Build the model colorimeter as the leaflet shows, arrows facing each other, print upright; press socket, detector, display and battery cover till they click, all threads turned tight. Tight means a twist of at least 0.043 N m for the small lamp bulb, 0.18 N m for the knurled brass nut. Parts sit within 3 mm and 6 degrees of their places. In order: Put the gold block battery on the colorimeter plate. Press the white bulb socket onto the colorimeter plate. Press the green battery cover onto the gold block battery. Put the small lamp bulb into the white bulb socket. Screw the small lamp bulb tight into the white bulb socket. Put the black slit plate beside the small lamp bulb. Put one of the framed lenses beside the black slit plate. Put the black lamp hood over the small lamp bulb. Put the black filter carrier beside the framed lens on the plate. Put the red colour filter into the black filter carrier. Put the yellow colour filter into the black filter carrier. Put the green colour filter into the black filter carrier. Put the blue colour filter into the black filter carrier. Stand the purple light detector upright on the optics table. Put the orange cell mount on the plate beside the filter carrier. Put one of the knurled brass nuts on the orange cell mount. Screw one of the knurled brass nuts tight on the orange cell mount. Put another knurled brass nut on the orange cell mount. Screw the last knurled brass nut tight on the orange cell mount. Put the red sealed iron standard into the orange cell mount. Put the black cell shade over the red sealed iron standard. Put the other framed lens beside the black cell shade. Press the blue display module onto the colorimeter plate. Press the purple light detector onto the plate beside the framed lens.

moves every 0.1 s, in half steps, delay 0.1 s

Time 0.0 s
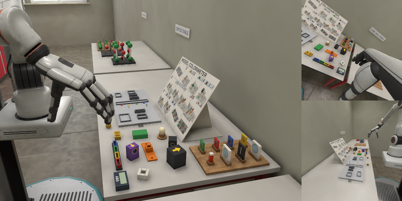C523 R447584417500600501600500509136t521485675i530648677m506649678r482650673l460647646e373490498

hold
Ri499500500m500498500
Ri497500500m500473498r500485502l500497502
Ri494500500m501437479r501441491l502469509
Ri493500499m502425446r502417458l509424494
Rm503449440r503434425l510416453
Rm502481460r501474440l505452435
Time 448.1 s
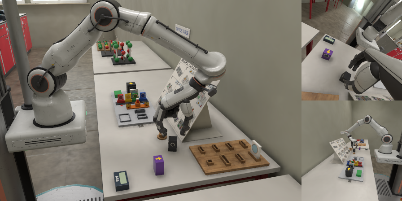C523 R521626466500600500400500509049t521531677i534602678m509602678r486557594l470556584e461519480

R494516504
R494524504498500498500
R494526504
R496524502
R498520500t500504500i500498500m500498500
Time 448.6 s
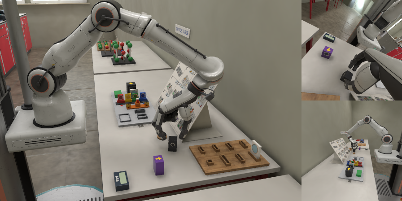C523 R520632466500600499400501509049t521531677i534602678m509602678r486557594l470556584e462520480

R498514500i500496500m500496500
R498508500
R498502500t500502499i500501500m500500501
Rt500508499i500498500m500498500r500500498l500500499
R498498500500502500500t500503500i500496500m500496500r500501500l500500501
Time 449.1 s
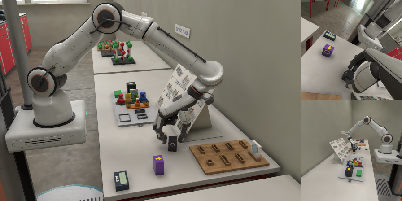C523 R520635466500600499400501509040t522537676i534599678m509598678r486557594l470556584e463521480

Rt500506501i500490501m500491500r500500501
R498498500500500500500t500502500i500490500m500495500r500500501
Rt500504500i500495500m500495500
Rt500506499i500499499m500498499r500500499l501500499
Rt501513497i499496498m500496498r500500496l501500496
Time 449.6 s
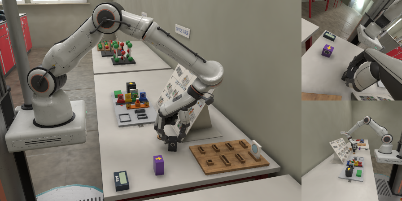C523 R520634466500600499400500510030t521540677i534591679m509591678r486557594l470556585e463521480

Rt502519495i498492498m500493497r500500496
Ri499492498m499492497r500500496l501501496
Ri499490497m499491496r500500496l501501496
R498492500m499491497r500500496
R498484500m500491497r500501496l500501497
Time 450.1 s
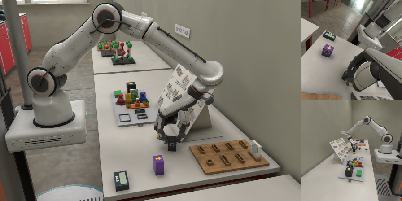C523 R520634466500600499400500510028t522542677i534591678m509591677r486557588l470557578e463521480

R498478500r500501496l500501497
R498476500
R498484500t501518495r499501496l500501497
hold
hold
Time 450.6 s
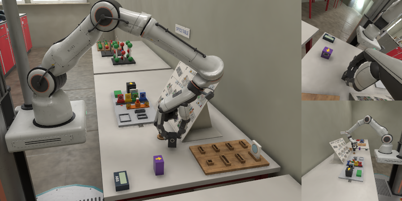C523 R520630466500600499400500510028t522542677i534591678m509591678r486558582l470558574e462519480

Rr500502498l500501499
hold
hold
R498498502r499502499
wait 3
R492478516500490500500
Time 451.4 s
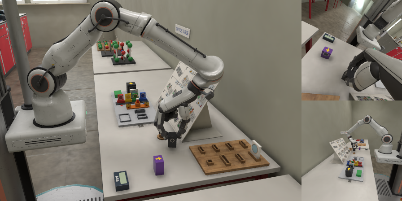C523 R520630467500600499400500510028t521542677i534591678m509591678r485561579l469560572e462519480

R484458536500480500500
R472452564500466500500
R463460586500452500500
R457468600500444500500
R455476602500444500500
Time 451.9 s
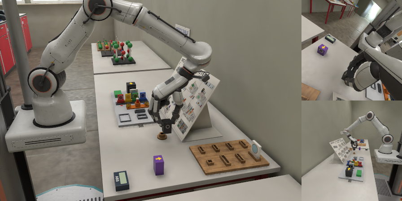C523 R514621482502600500402501480028t521542677i534591678m509591678r485561579l469560572e454511489

R457482600500442502500
R457484602500442502500
R457486602500444502500
R455488602500444500500
R455492600502442500500
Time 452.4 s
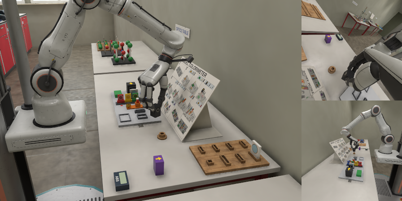C523 R502617509501600500427501432028t521542677i534591678m509591678r485561579l469560572e439503503

R455492600502442502500
R457494602502442502500
R457496602502444500500
R457498600502444500500t503518495
R457498598502444502500
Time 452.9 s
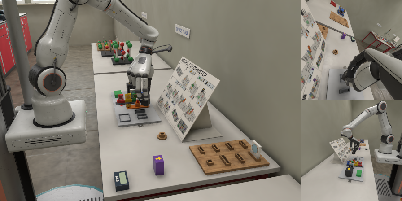C523 R491615537501600500473500404028t521542677i534591678m509591678r485561579l469560572e427499512

R459500596502444502500
R461502588504450500500
R472504566504462500500
R480506544504474500500
R492504520502488502500
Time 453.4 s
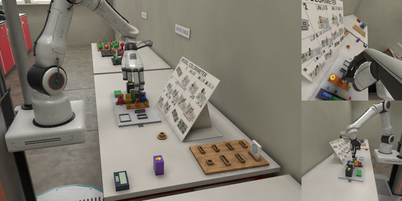C523 R481617561500600501520501402028t522542677i534591678m509591678r485561579l469560572e418499520

hold
R500498498502500500500
hold
hold
hold
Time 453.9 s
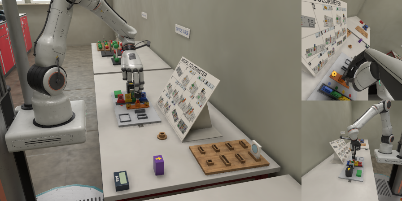C523 R480617562500600501521501402028t522542677i534591678m509591678r485561579l469560572e418499520

hold
R502498496
hold
R500498496
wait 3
R500502498
R500506498
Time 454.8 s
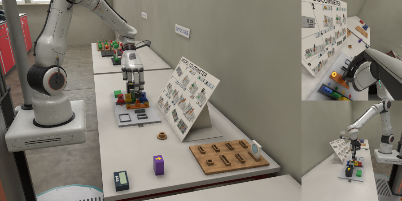C523 R481617562500600502521501402028t522542677i534591678m509591678r485561579l469560572e418499520

R498508500500498500500
R498510500
R498510500
R500508498
R500508498
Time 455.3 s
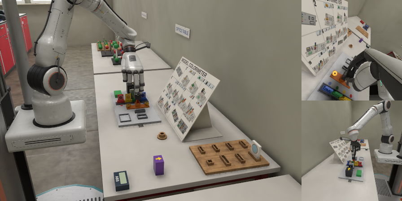C523 R481619562500600501522501402028t522542677i534591678m509591678r485561579l469560572e419499521

R500510498
R498510498t501518495i498491498
R498508498
R498508498
R500510498
